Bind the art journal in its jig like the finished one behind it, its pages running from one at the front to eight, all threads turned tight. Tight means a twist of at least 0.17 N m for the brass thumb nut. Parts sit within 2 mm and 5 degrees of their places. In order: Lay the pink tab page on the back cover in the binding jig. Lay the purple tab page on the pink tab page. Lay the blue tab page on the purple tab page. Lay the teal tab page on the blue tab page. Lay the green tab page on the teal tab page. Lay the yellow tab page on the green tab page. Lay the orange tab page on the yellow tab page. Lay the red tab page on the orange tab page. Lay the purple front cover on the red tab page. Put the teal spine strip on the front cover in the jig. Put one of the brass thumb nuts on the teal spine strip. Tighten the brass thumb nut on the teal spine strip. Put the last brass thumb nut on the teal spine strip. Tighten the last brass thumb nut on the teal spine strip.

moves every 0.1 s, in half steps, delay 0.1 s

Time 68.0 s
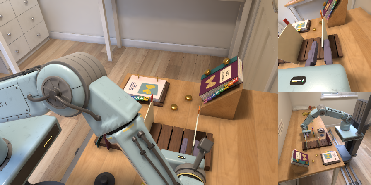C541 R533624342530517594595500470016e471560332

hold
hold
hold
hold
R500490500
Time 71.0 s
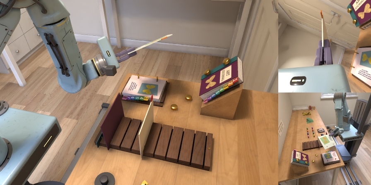C541 R494594411594481527529586458002e444526375

R469568545531526516500
R479596530534528517500
R487612513535530518500
R496610500532530518500
R500594493528526515500e519566545
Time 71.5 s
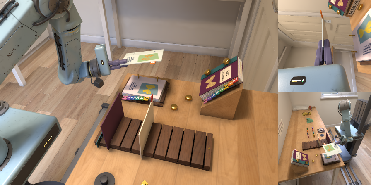C541 R487617420600493498506598482002e448545399

R501578494521518511500e520556528
R501556497511510507500e513542520
R500538500e507530515
R499522498e505520508
R500508500
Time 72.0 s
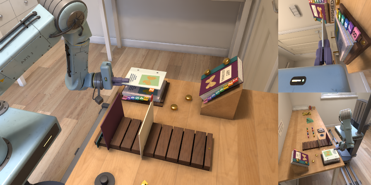C541 R487634419599501485498600494002e451556405

hold
hold
R500502500497502499500
R498506501
R498510501
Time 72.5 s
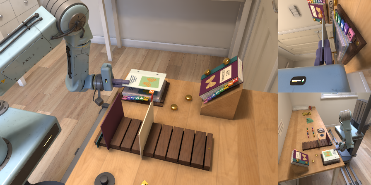C541 R487635419599501485498600493002e451557406

R498514501
R500518500
R500518500498500501500
R500512500492500503500
R501504502489500505500
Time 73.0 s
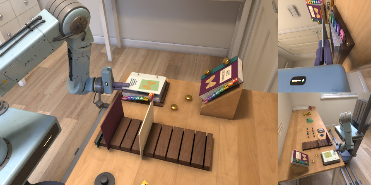C541 R487639419599501485497600492002e451561407

R500500500492500503500
R500500500
hold
hold
R500500500500500500512
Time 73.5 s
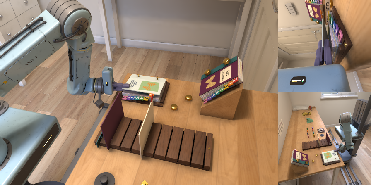C541 R487639419599502485496599487002e452561407

hold
hold
hold
R498500501
R487500501
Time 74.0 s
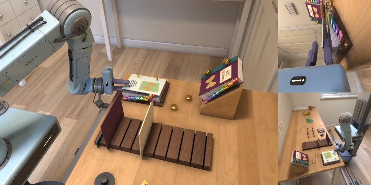C541 R487639419599502485496599487018e452561407

R472498504
R458494508496498498500e471496530
R454486510491494496500
R468450508483486492500
R484408508476478489500
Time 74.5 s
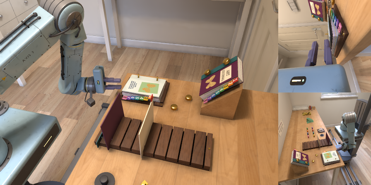C541 R478634421600498490500598480018e443556413

R498384504473474486500e465406463
R503378501471472483500e473402441
R513382490469472484500
R525390472469472484500
R538420460472474485500
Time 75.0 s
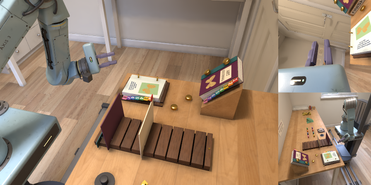C541 R480602419597485519522587456018e439530393

R550454455477478486500
R557472448478478488500
R557482432476478489500
R552492413476478489500
R541498399476478489500
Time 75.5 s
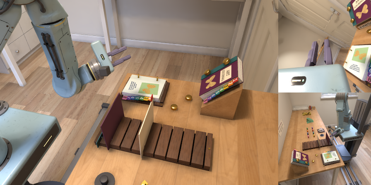C541 R494595402589481542541572444018e443523371

R527498392475476487500
R506496385475476487500e512496417
R490496389475476487500e504494420
R478494389473474486500
R472496388470472486500
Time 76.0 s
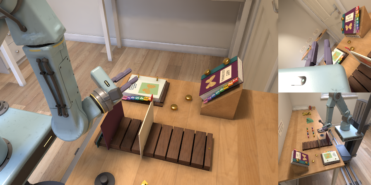C541 R495593370575484565562552441018e445521350

R484498387469470484500
R505500386469470484500
R518520392469470484500
R521548402466470483500
R516582436469470484500e568578469
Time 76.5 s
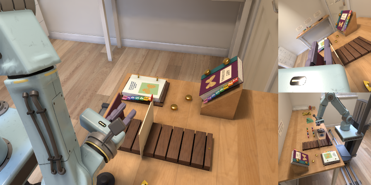C541 R495598340552498585583524450018e451529334

R507610474469472484500e576592493
R506610513470474486500e566584523
R508592540473476486500
R512560554480482491500
R513530555490490495500
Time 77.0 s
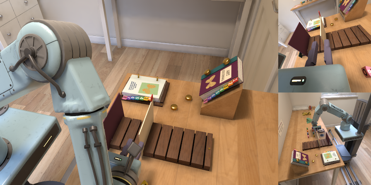C541 R498623344531516594595502469018e467549341

R507510545
R502506537497500499500
R499504522
R499502510
hold
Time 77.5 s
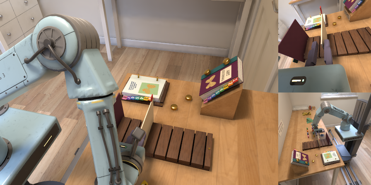C541 R498625352530518594595500470018e467549349

hold
R500500500500500500482
hold
hold
hold
hold
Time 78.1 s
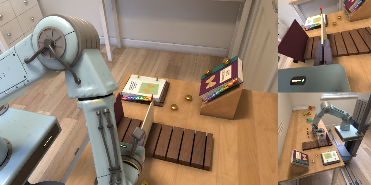C541 R498625352530518594595500470003e467549349

hold
R500494500
R500482500
R500466500
R500446500
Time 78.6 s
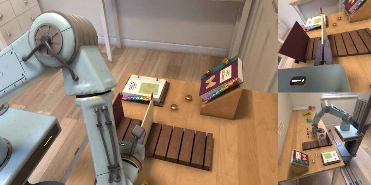C541 R498621352530518594595500470002e465546349

R502424499
R500402500e449430508
R498390501506502501500e439424507
R500388504517514508500
R501404513527524514500
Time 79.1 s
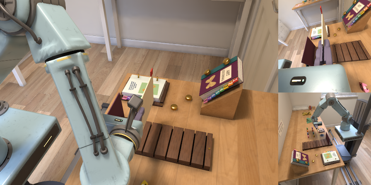C541 R499595352534514593594505465002e450527350

R495440545534530517500
R490474575537532517500
R486502584537532517500
R489516585538532519500
R493522584538532519500e502504534
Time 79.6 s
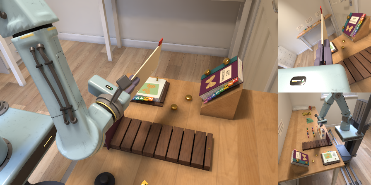C541 R496588371560491579577535446002e441519355

R496524585535532518500
R503526588535532518500
R506524588535532518500
R500524583534530517500
R490524579533528515500
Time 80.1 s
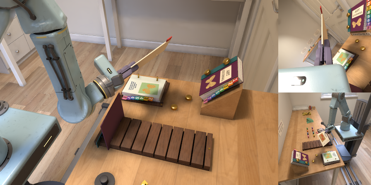C541 R496595395583482553551565443002e444523366

R480524574531528516500
R472522569531528516500e507524557
R470524561531528516500e501526563
R472530557531528516500e502532567
R476540553531528516500
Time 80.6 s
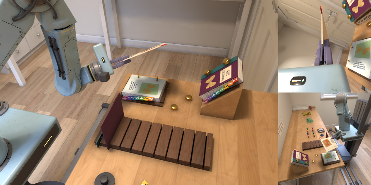C541 R489602413596484524525586456002e446531382

R482560547532530518500
R489578535535532518500
R495586515535532518500
R497586499531530516500e513560548
R500574496523522514500
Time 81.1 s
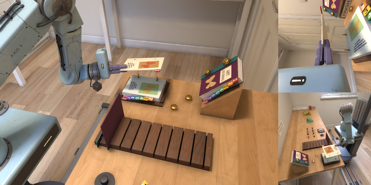C541 R486622420600497492501598481002e447546401

R501558497515514509500
R501544497508508505500
R500532500
hold
R500502500
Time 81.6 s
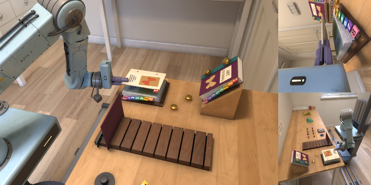C541 R486633420599502485496599488002e449554406

hold
hold
R500504500
R501508502497500499500
R501512502
R500514500
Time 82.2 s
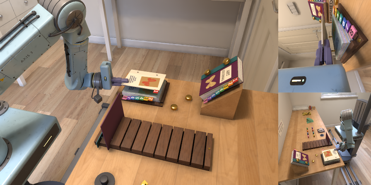C541 R487634420599502485496599487002e449556407

R500516500
R500516500e507516503
R500514500
R500512500
hold
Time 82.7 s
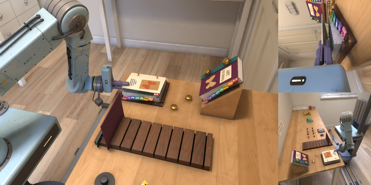C541 R487638420599502485496599487002e450560408

R500502500
hold
hold
R500500500500500500512
hold
hold
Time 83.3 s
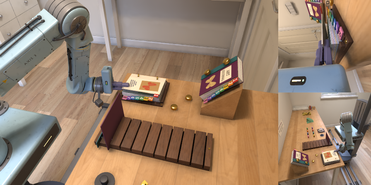C541 R487639420599502485496599487009e450560408

hold
R494500501
R480500503
R464496506497498499500
R453492508493496497500
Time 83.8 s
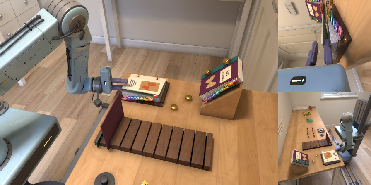C541 R484639421599502486496599487018e447559412

R457468510486490492500e462478526
R476428508478480488500e472448494
R493394504473474486500e478418462
R500378504469472484500e470400448
R505376497465470482500e474398431
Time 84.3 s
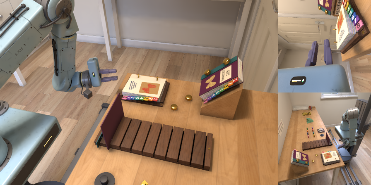C541 R477621423600492503509595469018e438543408

R511384484465468482500
R527408471469470484500
R542442465473474484500
R552466463474476485500
R557482448475478487500
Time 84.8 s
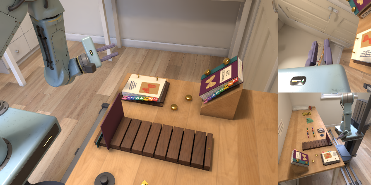C541 R483597417593482533534579449018e439525383

R554492424475478487500
R549500404476476489500
R536500391476476489500
R518498385476478489500
R500498382478480488500
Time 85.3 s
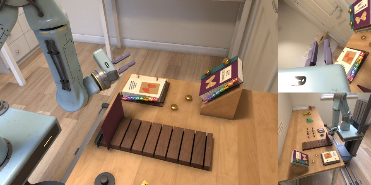C541 R495595392581482556553561442018e444523364

R481494382479480489500e506494419
R464494386478478490500
R449492391475478487500
R433494400474476485500
R423506411473474486500
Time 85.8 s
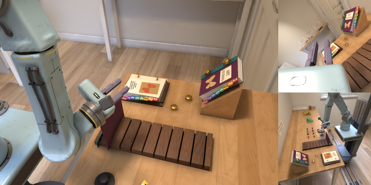C541 R486593361567488574571541443018e444521344

R419532423470472486500e515520441
R434564442466468483500e537542442
R459600471466468483500e564572463
R484616505468470482500e582592503
R502604534469470484500
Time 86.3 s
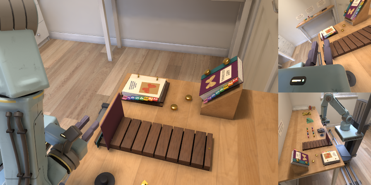C541 R469610345544505590589514456018e457535333

R510576550474476488500
R512544556483484492500
R511520552491492496500
R505508539
R501504528
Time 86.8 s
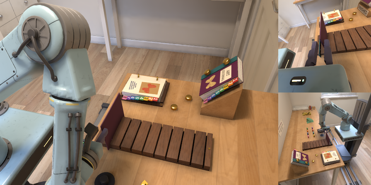C541 R472624358529518594596500470018e464544350

R500502514
R499500506
hold
hold
R500500500500500500482
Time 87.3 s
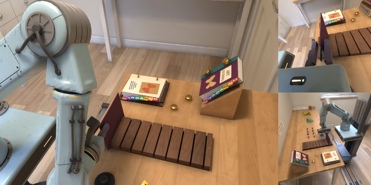C541 R472625361530518594595500470018e464543351

hold
hold
hold
R498500501
hold
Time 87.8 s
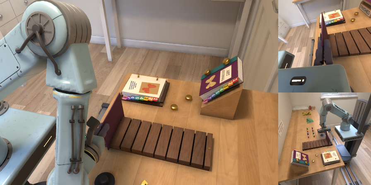C541 R472625361530518594595499470002e464543351

R498494501
R498482501
R498468501504500502500
R498454501508504505500
R503442501514512508500
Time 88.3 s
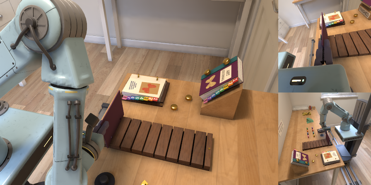C541 R472620361530517594595501469002e459537350

R508430502525522513500
R521430511531528516500
R540448530534530517500
R557470550536530516500e487488498
R563492564537532517500e511510510
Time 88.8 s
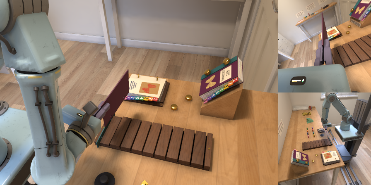C541 R478604366551499586584523451002e449526344

R562510577535532518500
R553518585535532518500
R538518592535532518500
R521516595535532518500
R506514593535530518500
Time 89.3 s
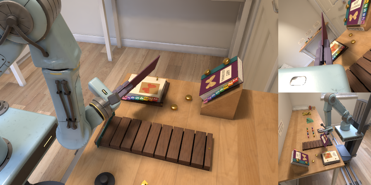C541 R492606388575484564561554442002e457534350

R492510582534530517500
R482504570531528516500
R478502556530526514500
R474500542527524514500
R481504533525522513500e533566512
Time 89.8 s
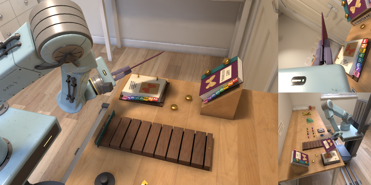C541 R489608408592482535535579449002e469553350

R489508528518518510500e499506567
R495510529514514508500e468458607
R498506523516514507500e457452605
R498508523518516510500e461466588
R502530529525522513500e464490598
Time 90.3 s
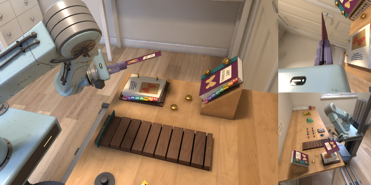C541 R487610415597486518521589459002e463548372

R508552535531528516500e465508607
R504566526532530518500e466518601
R500570504531530516500e472522581
R499564498525522513500e481524557
R499554498516514511500
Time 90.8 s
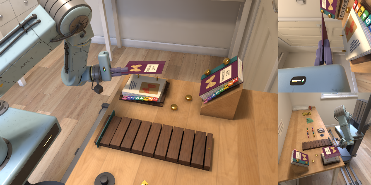C541 R488625420599498490500599483002e455553396

R501540497508508505500
R502532499
R500518500500500500500
hold
hold
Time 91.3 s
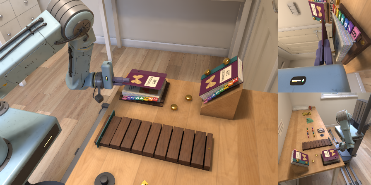C541 R488633420599502485496599488002e455558400

hold
R497504502
R495508503498500501500e491502515
R497512502e488502519
R500512500e492506517
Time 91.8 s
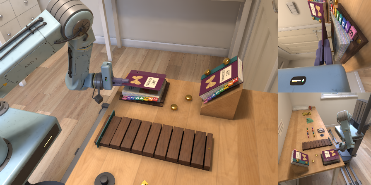C541 R487635420599502485496599488002e454558402

R500518500
R500522500498500501500
R500514500
hold
hold
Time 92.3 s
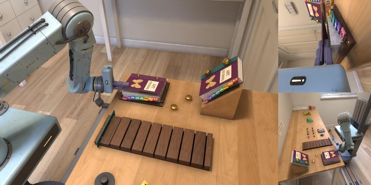C541 R487638420599503485495599487002e454561404

R500500500500500500512
hold
hold
hold
hold
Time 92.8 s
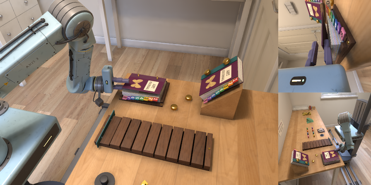C541 R487639420599503485495599487018e454561404

hold
R492500503
R479500504
R468498506497496499500
R465498505494492499500
R468492508489482497500
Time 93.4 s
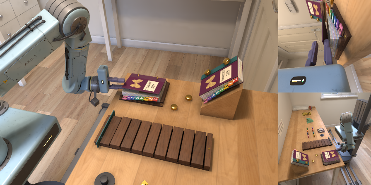C541 R481638421599502488496599485018e449560409

R471480511482470497500
R483468511476462496500e485468495
R494458509474458495500e500460469
R499454510474458495500e521456440
R504454507475460494500
